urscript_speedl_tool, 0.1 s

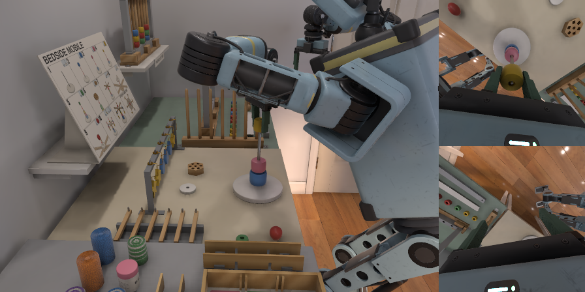R 356 330 1376, 0 100 0, 76 0 -65, 110. L 125 416 1010, 1 100 1, -46 0 89, 41. Base. Camera 653, 0 43 90, 100 1 0

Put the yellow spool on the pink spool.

speedl(in_tool([0.000, 0.000, 0.000, 0.00, 0.00, 0.00]), a=5) # right
rq_move(0) # right
speedl(in_tool([0.002, -0.003, 0.067, -0.01, 0.75, 0.00]), a=5) # left
rq_move(166) # left
set_base([0.000, 0.000, 0.00])
